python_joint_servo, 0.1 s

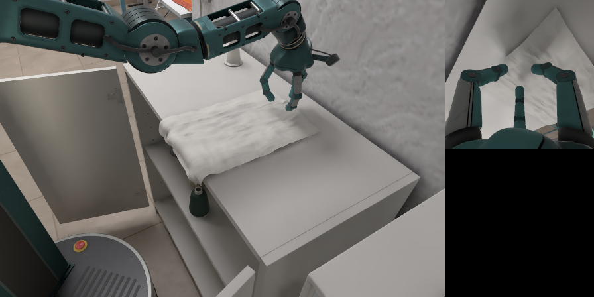R joints -41 59 41 12 -62 161, 551 435 845, -1 -1 -100, -53 -85 1, 48, tips 0 -32 152, 28 16 153, -28 16 153. Torso joints 575. Camera 570 -262 1287, -19 72 -67, 97 26 1
arm.servo_j([-0.714, 1.033, 0.715, 0.213, -1.090, 2.812])
arm.gripper.move(0.048)
arm.move_thumb(0.000, -0.032, 0.152)
arm.move_index(0.028, 0.016, 0.153)
arm.move_middle(-0.028, 0.016, 0.153)
torso.move(0.575)

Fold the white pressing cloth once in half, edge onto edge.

arm.servo_j([-0.715, 1.038, 0.699, 0.215, -1.074, 2.809])
arm.gripper.move(0.049)
arm.move_index(0.027, 0.016, 0.152)
arm.move_middle(-0.028, 0.016, 0.152)
